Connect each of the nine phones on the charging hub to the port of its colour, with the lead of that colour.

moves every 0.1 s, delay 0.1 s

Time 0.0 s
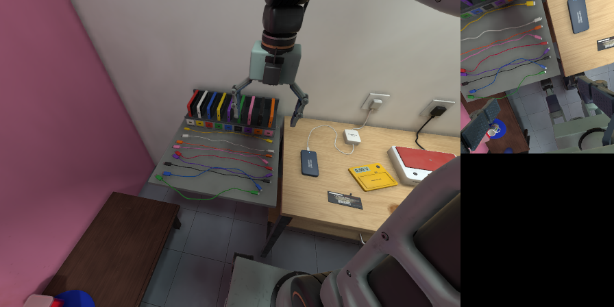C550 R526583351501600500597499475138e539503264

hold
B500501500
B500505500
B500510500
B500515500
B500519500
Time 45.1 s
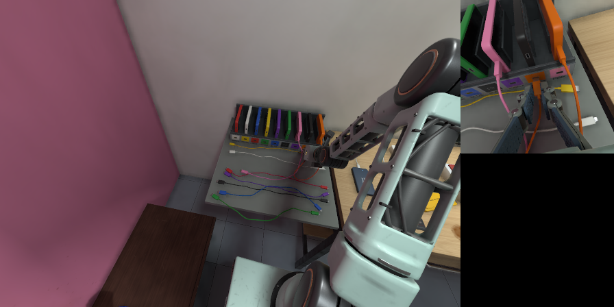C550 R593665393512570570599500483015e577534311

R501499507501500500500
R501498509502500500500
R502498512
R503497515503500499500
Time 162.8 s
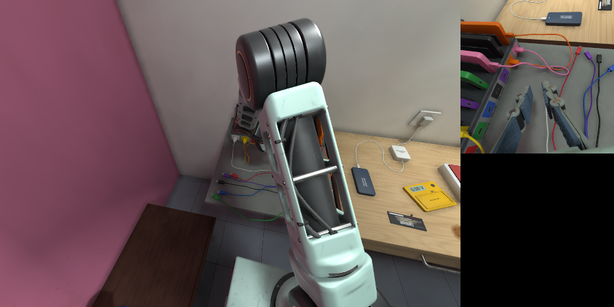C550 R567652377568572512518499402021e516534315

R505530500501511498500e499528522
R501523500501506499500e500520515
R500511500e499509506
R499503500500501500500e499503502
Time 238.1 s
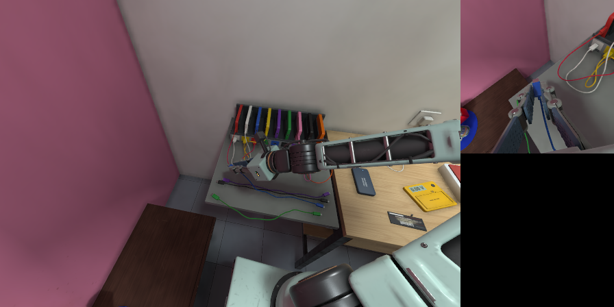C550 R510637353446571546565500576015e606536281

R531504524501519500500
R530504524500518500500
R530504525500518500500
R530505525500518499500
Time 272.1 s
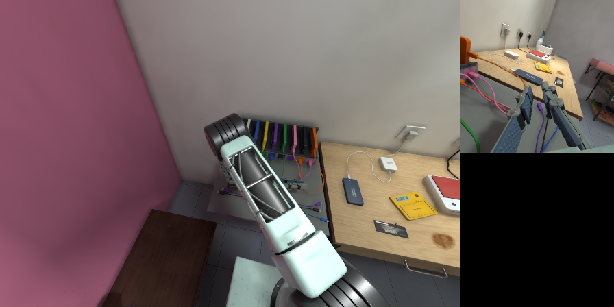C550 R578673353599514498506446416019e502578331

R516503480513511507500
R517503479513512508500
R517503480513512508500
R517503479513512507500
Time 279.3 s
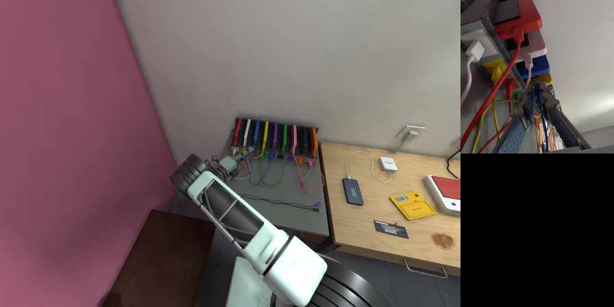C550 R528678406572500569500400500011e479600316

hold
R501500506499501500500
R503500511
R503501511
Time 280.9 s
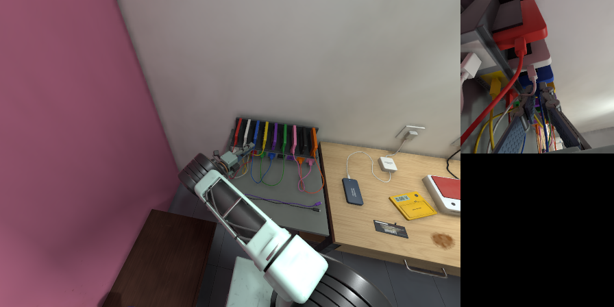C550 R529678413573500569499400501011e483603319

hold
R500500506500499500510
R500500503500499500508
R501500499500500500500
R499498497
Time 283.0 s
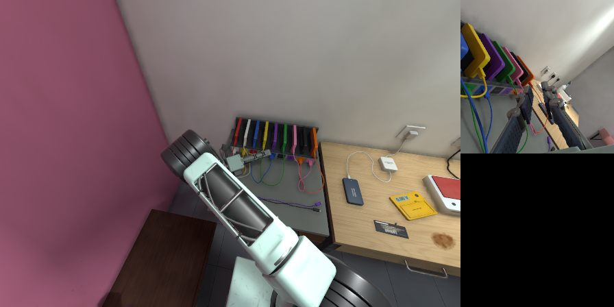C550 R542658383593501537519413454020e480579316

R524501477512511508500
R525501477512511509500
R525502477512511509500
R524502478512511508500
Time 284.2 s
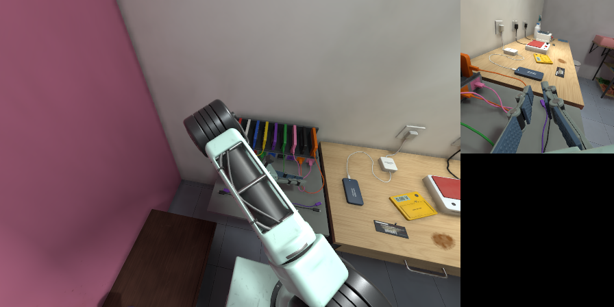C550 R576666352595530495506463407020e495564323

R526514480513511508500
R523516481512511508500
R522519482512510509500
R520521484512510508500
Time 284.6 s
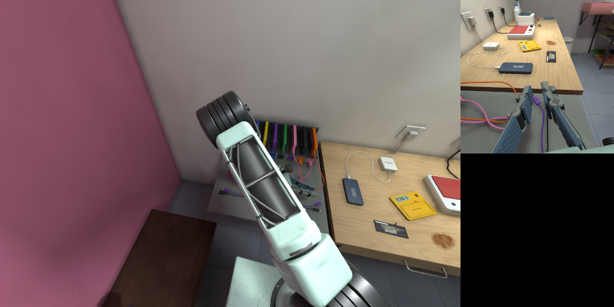C550 R586672344590541487496480402019e500562325

R515522489511510507500
R510524492510509507500
R505522496508506506500
R502518498505504504500e498512503
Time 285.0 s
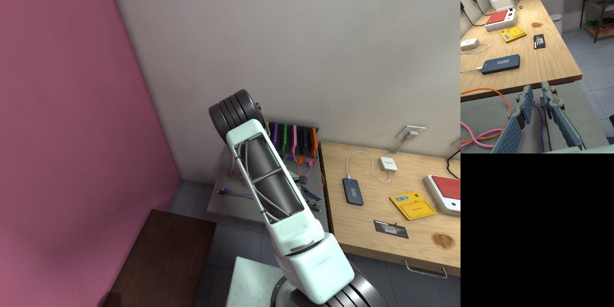C550 R593682339583554483482496402019e505564329

R500511500
R499503501501500500500
R500500500
hold
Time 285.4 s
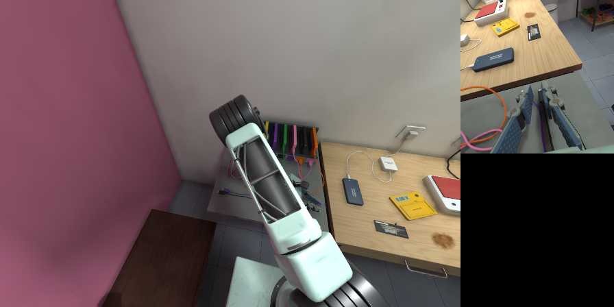C550 R593687338580557483479500402020e505567330

hold
hold
R505504498e496505500
R510507497e492512500
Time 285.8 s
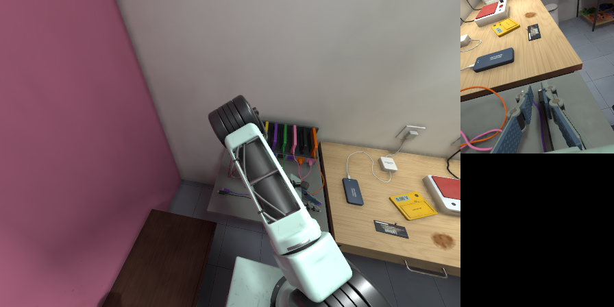C550 R594687338580557483479500402020e504569330

R511509497e490518500
R510510498e491517500
R505511498500499500500
R499510499
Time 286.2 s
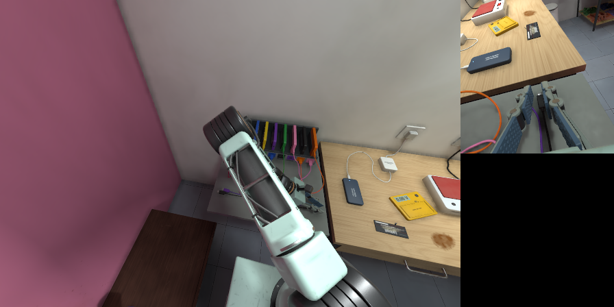C550 R598691337580557483479500402019e501575330

R492507498
R488503497
R487502496
R489502497
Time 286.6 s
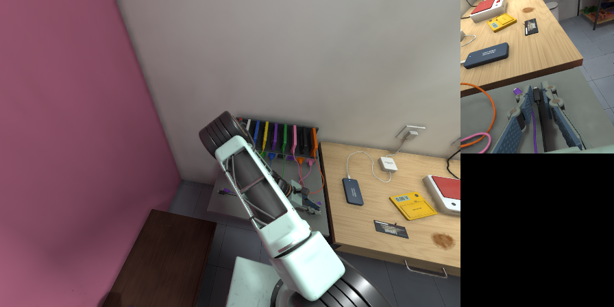C550 R595694336580557483480500402019e499577329

R493502498e494501497
R497502500500500501500e496501498
hold
hold
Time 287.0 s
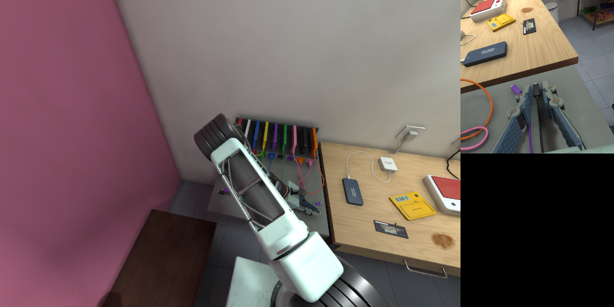C550 R593694335581557483480500402020e496578328

R499502500500500501481
hold
hold
hold
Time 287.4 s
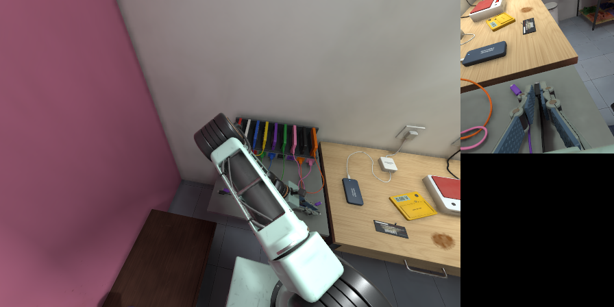C550 R592694335580557483480499402012e496578328

hold
hold
R500501501
hold
R500498501
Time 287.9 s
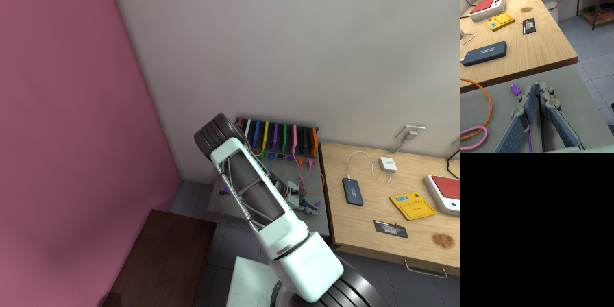C550 R592694335580557483480500402011e496578328

R502489498499499500500
R505478493497497498500
R508472488494494495500
R512470485490492493500
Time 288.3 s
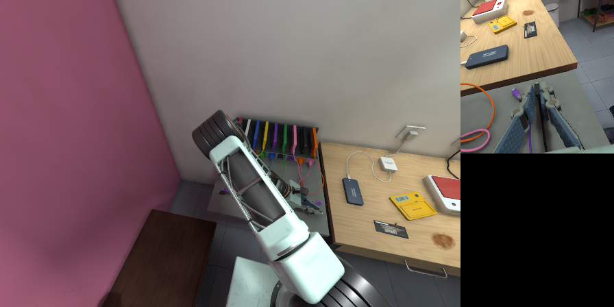C550 R593689334581556484482498402011e495574326

R515472482488491492500
R518474479488490491500e479509487
R520475477488489490500e475517485
R521476477488489491500
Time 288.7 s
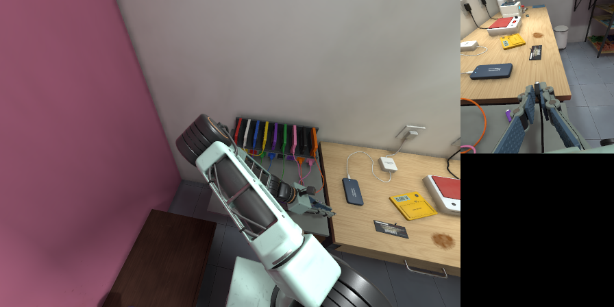C550 R601675324590543489497481402011e484577319

R521476478488490491500
R518475482487490491500e471539474
R508476498488490491500e475526476
R497479515488490491500
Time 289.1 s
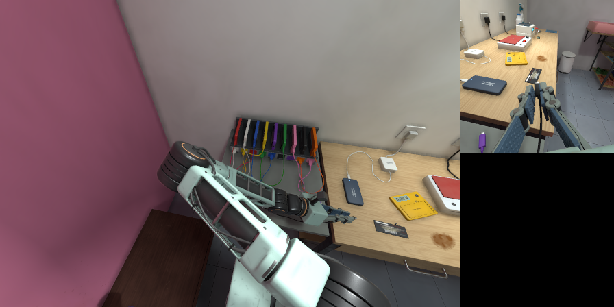C550 R608666316595531495507464407011e474588311

R488488525488490492500
R483496530488490492500
R480499532488489491500
R481499532488489491500
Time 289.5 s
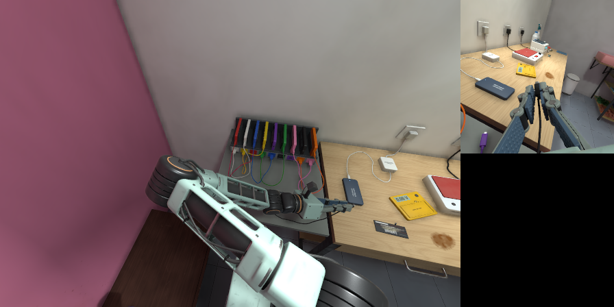C550 R603660328598518507516444419011e469590306

R481499532488489492500
R483499532488489492500
R484500533488489491500
R486500533488489491500
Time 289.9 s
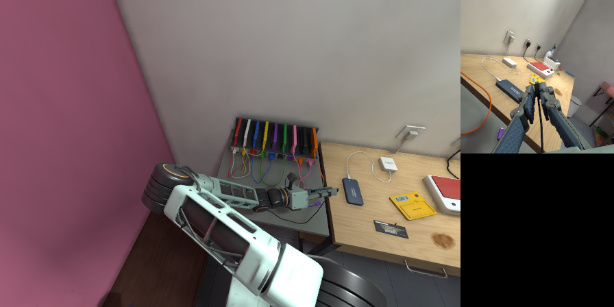C550 R596659340598509520520429432011e468592303

R488501534487489492500
R490502535487489492500e501513500
R492502536488489492500
R494503536488489492500
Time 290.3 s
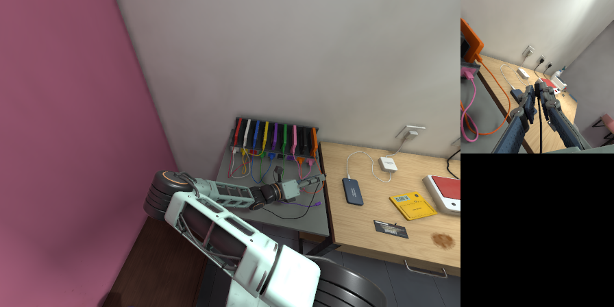C550 R591660355594502534519415450011e468598303

R495504536488489492500
R495504536488489492500
R495505536488489492500e506513505
R496507536488489492500e508514507
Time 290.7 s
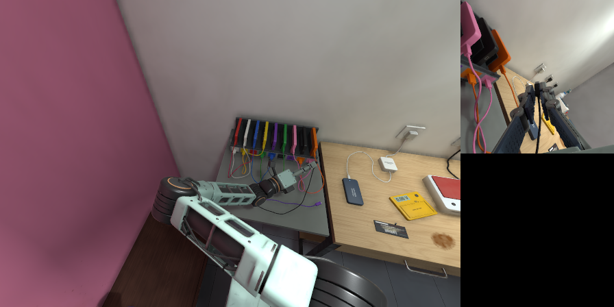C550 R588662373586498550514405473011e470607304

R498512534488489492500
R499519529488489492500
R500525521489490493500
R502529514490492495500e512526502
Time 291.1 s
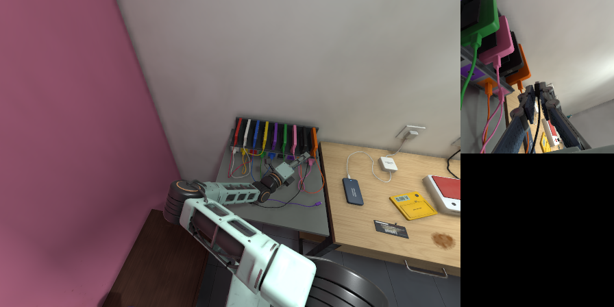C550 R588666386578498562505401490011e473614306

R503526511494494497500e513516507
R503518510497497499500e513505512
R502509506e508500509
Re503499504
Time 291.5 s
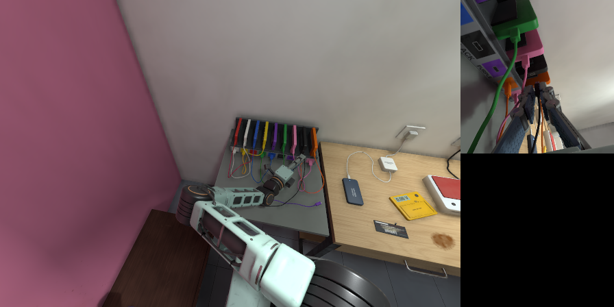C550 R589677392572500569500400500011e479622309

R500500500
R500500500
hold
hold
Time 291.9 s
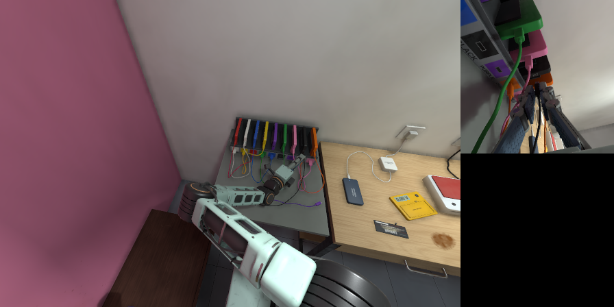C550 R589678392572500569500400500011e479621309

R502499506
R503499511499500500500
R503500511
R502500508499500500500
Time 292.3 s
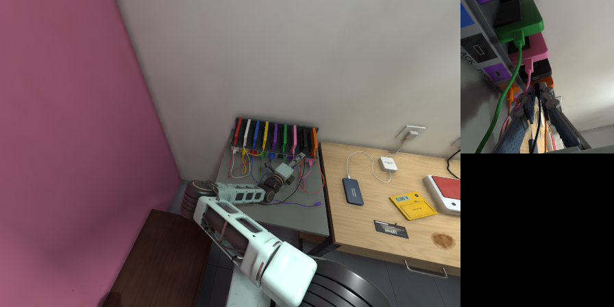C550 R590678396572501569500400501011e481621311

R501500505
R500500504
R500500504
R501500504
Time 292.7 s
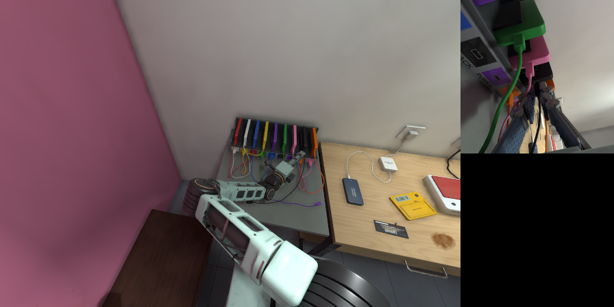C550 R590678398572501569500400502011e482621312

R501500505
R501500507
R501499508500499500500
R500500508
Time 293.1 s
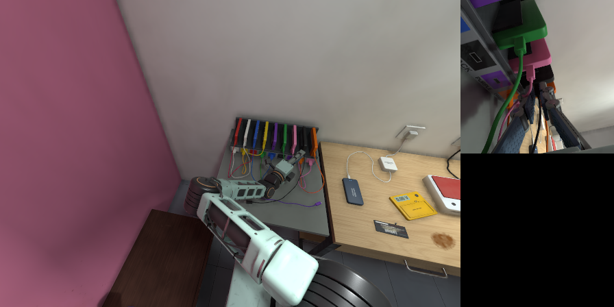C550 R591678399573501569500400502011e483620314

R500500508
R500500508501498500500
hold
R499500508500498500500
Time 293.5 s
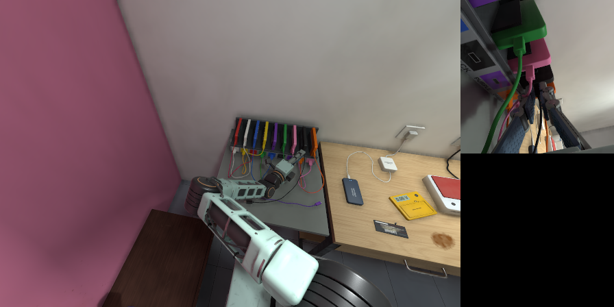C550 R591678400572501569500400502011e483621314

R499500507500498500511
R500500505500499500500
R502500500
R500500496
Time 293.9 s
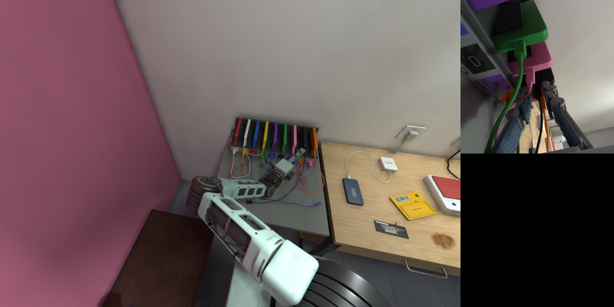C550 R591678400572501569500400502022e483621314

R499500496500500500500
R493498495
R486494493
R484483489
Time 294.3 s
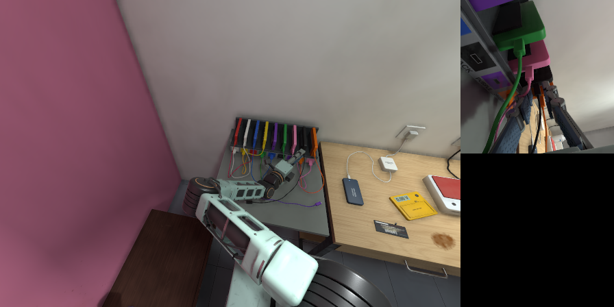C550 R589677398572501569500400502023e482620313

R485472486500500501500
R486467483498498504500
R486469479495495508500
R485476478493493511500
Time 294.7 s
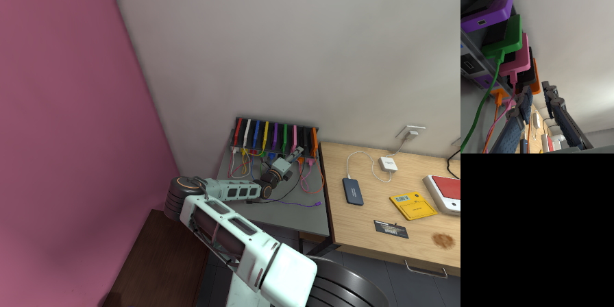C550 R582665392570506571504400504022e473610307

R486484480492493512500
R484491482491492513500
R483495483491492513500e516433512
R482498484491492513500e526432514
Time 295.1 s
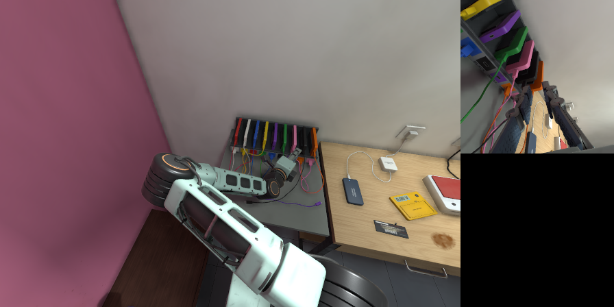C550 R574659382557531577524405520022e471579307

R481499485491491513500e535432514
R481500486491491513500e544434513
R483501486492492513500e557435514
R488505487493494511500e572441517
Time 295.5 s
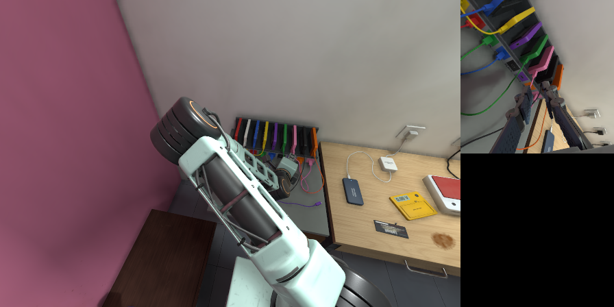C550 R565659374539551577539415536022e490550312

R492502493495495507500e580450514
R493499497496496505500e584458509
R493500496496497505500e585468504
R494497497497496505500e585475498
